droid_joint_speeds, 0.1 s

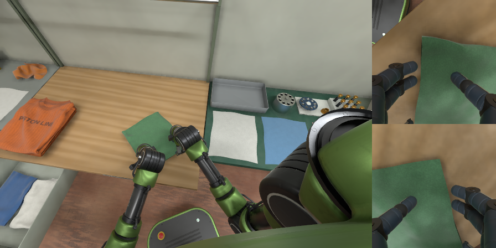R joints -16 -9 121 -5 -66 -167, 466 -107 849, 8 10 -99, -99 -8 -9, 48, tips 0 -33 146, 12 32 147, -12 32 147. L joints -39 -6 118 -35 -82 -124, 428 27 848, 11 -5 -99, 94 34 9, 47, tips 0 33 146, 12 -31 147, -12 -31 147. Torso joints 608. Base. Head -20 56. Camera 99 -25 1602, 52 -19 -83, -34 -94 0

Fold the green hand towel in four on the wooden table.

[0.00, -0.03, -0.13, -0.01, 0.16, 0.01, 0.62, 0.000, 0.000, 0.000, 0.000, 0.000, 0.000, 0.000, 0.000, 0.000, 0.00, -0.02, -0.13, -0.02, 0.12, 0.09, 0.63, 0.000, 0.000, 0.000, 0.000, 0.000, 0.000, 0.000, 0.000, 0.000, 0.000, 0.000, 0.000, 0.00, 0.00, 0.00]
